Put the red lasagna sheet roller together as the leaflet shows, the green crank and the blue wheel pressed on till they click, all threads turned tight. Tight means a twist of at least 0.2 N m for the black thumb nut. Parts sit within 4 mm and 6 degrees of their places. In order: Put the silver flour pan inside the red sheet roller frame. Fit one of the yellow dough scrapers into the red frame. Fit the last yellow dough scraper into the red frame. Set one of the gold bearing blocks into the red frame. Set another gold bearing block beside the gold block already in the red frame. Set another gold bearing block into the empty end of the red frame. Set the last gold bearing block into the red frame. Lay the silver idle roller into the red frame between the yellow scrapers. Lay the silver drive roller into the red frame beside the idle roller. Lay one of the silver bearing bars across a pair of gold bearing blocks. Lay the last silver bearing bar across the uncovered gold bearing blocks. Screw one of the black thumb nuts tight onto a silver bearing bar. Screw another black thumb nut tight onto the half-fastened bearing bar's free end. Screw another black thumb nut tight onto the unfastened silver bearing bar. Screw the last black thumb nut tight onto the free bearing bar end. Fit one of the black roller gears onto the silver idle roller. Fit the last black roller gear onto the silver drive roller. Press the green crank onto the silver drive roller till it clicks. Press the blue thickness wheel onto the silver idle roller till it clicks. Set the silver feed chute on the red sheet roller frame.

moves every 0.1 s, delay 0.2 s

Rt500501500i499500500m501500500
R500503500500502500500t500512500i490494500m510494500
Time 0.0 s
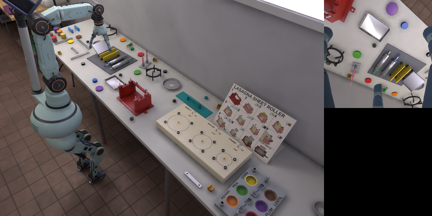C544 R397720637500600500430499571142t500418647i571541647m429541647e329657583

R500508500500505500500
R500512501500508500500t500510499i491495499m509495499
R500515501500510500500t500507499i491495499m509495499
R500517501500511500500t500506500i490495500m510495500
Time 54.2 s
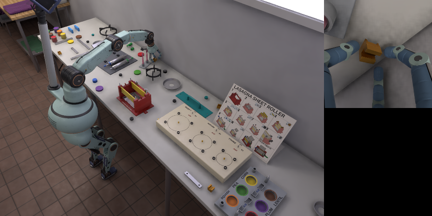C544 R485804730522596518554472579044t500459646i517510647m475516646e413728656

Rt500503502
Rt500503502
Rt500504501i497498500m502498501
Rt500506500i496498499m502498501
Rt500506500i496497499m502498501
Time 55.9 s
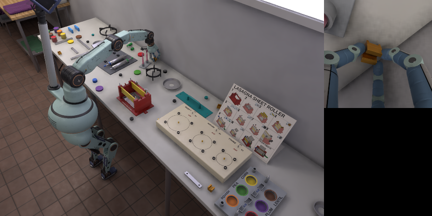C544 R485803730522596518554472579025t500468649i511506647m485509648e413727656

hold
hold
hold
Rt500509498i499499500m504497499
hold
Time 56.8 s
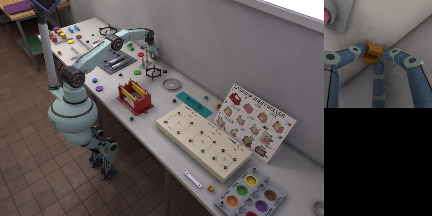C544 R485801730522596518554472579024t500470649i511508648m487509648e413726655

hold
hold
hold
R499483498
R497466497500499500500
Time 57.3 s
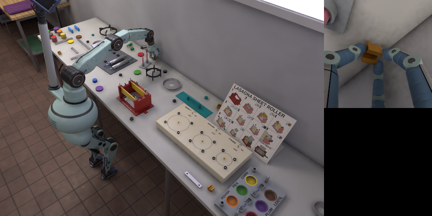C544 R485801730522596518554472579024t500469649i511507648m486509648e413726655

R496453496499494500500
R496450495498489501500
R496448492498488501500
R494450487498487501500
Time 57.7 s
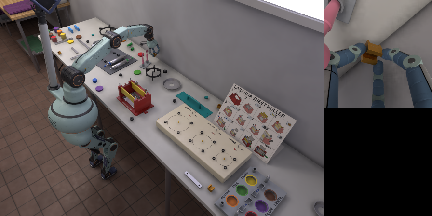C544 R484788729522596519551472581024t500469649i511507648m486509648e411719654

R490454477498487501500
R486462468499487502500
R483471460499487502500
R481480455498487501500
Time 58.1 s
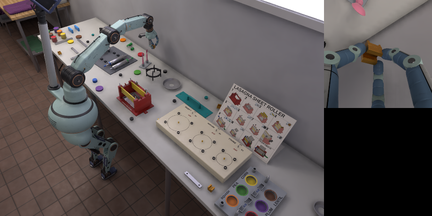C544 R481767723517596520535475590024t500469649i511507648m486509648e409707648

R480488452498487501500
R480493451499488501500
R480497451499488501500
R480499451499487501500
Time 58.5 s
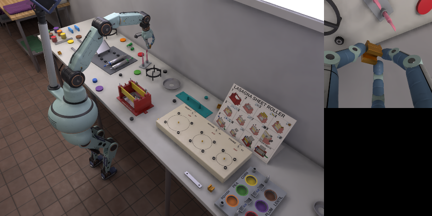C544 R472757704511597522516477596024t500469649i511507648m486509648e401685633

R480500450499487501500
R480499449499487501500
R481499450499487501500
R481500450499487501500
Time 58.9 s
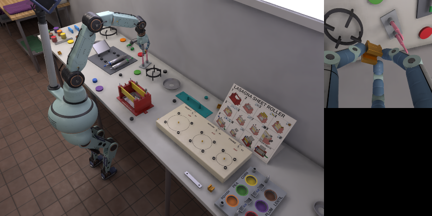C544 R463757683507597524498476597024t500469649i511507648m486509648e391672620

R481500451499487501500
R480500451500487501500
R480500451500487501500
R480500450500487501500
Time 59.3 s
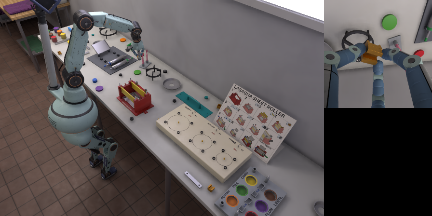C544 R454757661501597525479476595024t500469649i511507648m486509648e381664609

R481501450500487501500
R481503450500487501500
R481507451500487501500
R481513453501486501500
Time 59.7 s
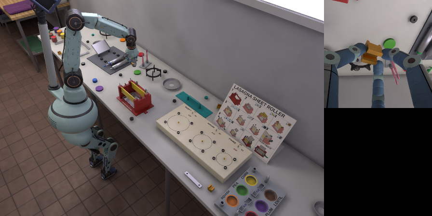C544 R445757639496596526461475588024t500469649i511507648m486509648e371660602

R484522460501487501500
R489529469500489501500
R494531482500492501500
R498527493500496500500
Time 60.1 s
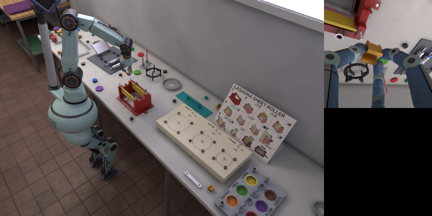C544 R436763620491596527444472578024t500469649i511507648m486509648e367659599

R500515499
R499505500499499500500
hold
hold
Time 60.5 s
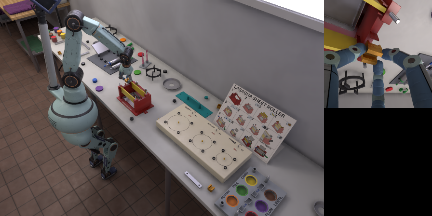C544 R434774615488595527439471574024t500469649i511507648m486509648e374661599

R500499501497501499500
R499499502495501498500
R499500502495501498500
R500500501497501498500
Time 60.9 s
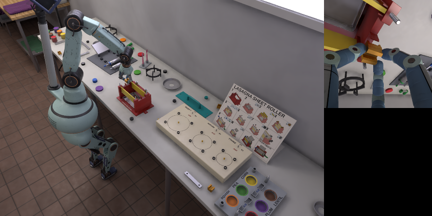C544 R434774615488596525438473574024t500469649i511507648m486509648e373660600

R500501500
R500503499
R500505500
R500506500
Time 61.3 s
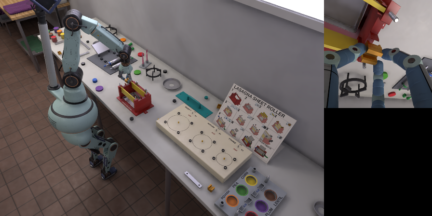C544 R434774615491597520439478576024t500469649i511507648m486509648e371660600

R499509500
R499512500
R500511500
R500508500
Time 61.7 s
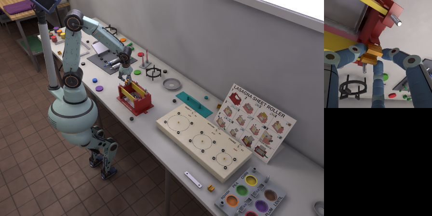C544 R434777615491597520439478576024t500469649i511507648m486509648e373661600

R500504500
hold
hold
Rt500495500i503501500m497501500
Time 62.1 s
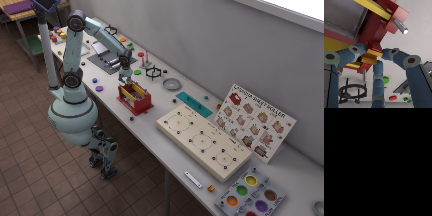C544 R434781615491597520439478576024t500469649i511507648m486509648e376661600

Rt500496499
Rm497500500
Rt500496499i503502500m497501499
Rt500494500
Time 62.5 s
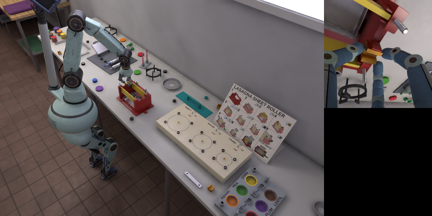C544 R434781615491597520439478576029t500466648i513508648m484509648e376661600

Rt500495499m500501499
Rt500495499i502500499
Rt500498499
hold
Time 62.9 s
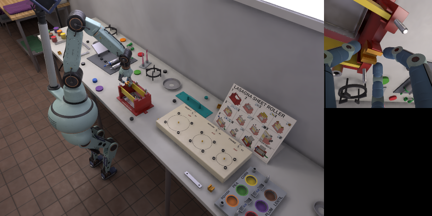C544 R434781615491597520439478576036t500460647i515510648m483510647e376661600

hold
R500485500
R502471498499501500500
R507468486499507501500
R514472473498514501500
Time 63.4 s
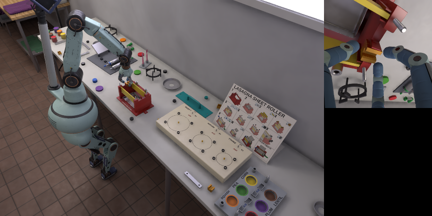C544 R434778615491597520439478576038t500459647i516509647m483510647e374661600

R521481463497518501500
R524490457497519502500
R525496456497519502500
R525498455496519501500
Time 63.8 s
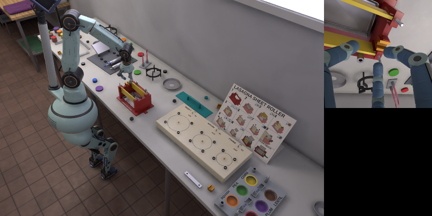C544 R439766605494598519454480587038t500459647i516509647m483510647e370660599

R524500455496518501500
R524500455496518501500
R525501456496519501500
R525501456496519501500
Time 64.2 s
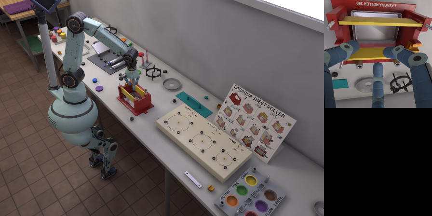C544 R450765584496599516481483597038t500459647i516509647m483510647e379662595

R524501456496519500500
R524500455496519500500
R524500455496518500500
R525501456496518501500
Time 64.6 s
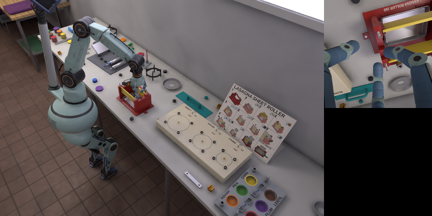C544 R461765564498599512510488599038t500459647i516509647m483510647e390666588

R525502455496519501500
R525503455496519500500
R525505456496519500500
R524509457496519500500
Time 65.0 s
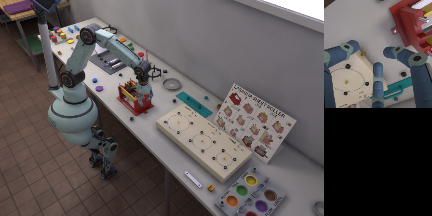C544 R471765544499600508537493593038t500459647i516509647m483510647e400672578

R522515460497518500500
R519521466497517499500
R512524477497514499500
R506522489497510500500
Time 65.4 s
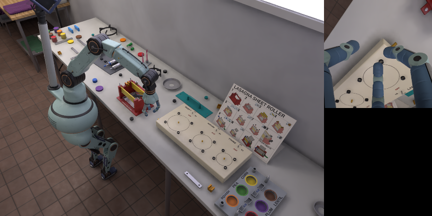C544 R481769525499600503562498578038t500459647i516509647m483510647e411682567

R502513497
R501505500
R500501500500500499500
hold
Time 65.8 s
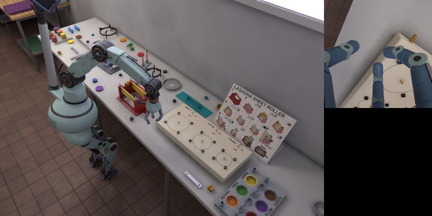C544 R485778518499600500574501568038t500459647i516509647m483510647e416688563

hold
hold
B500499500
B499496500
R500500500 B499493500
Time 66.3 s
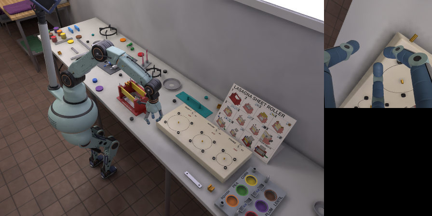C544 R485778518500600500574500568038t500459647i516509647m483510647e415688563

B499491500
B499488500
B499485500
B499483500
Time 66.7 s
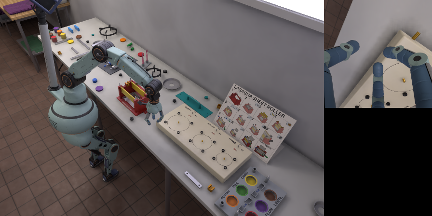C544 R486778516500600500574500568038t500459647i516509647m483510647e417688561

B498480500
B498478500
B498476500
B497474500
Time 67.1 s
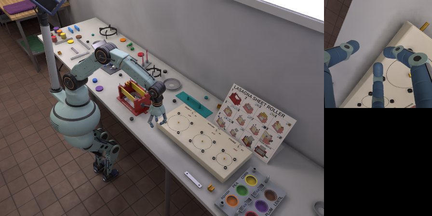C544 R491778511500600500574500568038t500459647i516509647m483510647e422688555

B497471499
B497470499
B497468500
B497466500
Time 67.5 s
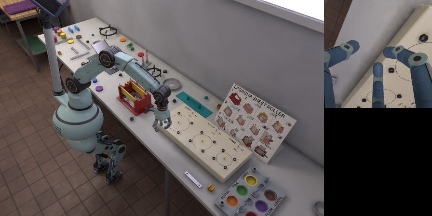C544 R498778502500600500574500568038t500459647i516509647m483510647e429688546

B497465500
B497464500
B497463500
B496462500
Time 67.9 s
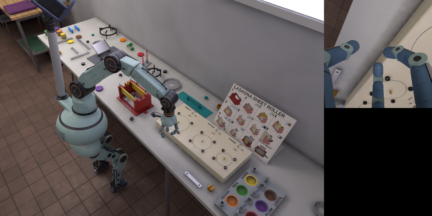C544 R507778490500600500574500568038t500459647i516509647m483510647e438688535

B496461500
B496461499
B497461499
B497460500
